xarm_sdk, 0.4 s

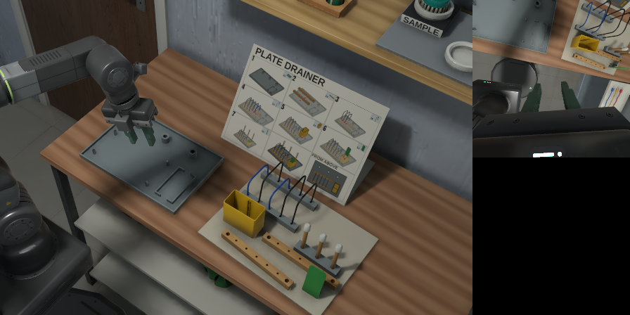R 330 -199 363, 13 -17 -98, 30 -93 20, 36. Base. Camera -339 -870 1429, 54 33 -77, 56 -83 4
arm.set_servo_cartesian([330.3, -198.8, 362.6, 168.5, -4.1, 18.8])
arm.set_gripper_position(280)
base.move(0.0, 0.0, 0.0)

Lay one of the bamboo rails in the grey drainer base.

arm.set_servo_cartesian([326.4, -200.4, 359.5, 175.5, -15.4, 6.8])
base.move(-0.1, 0.2, 0.0)
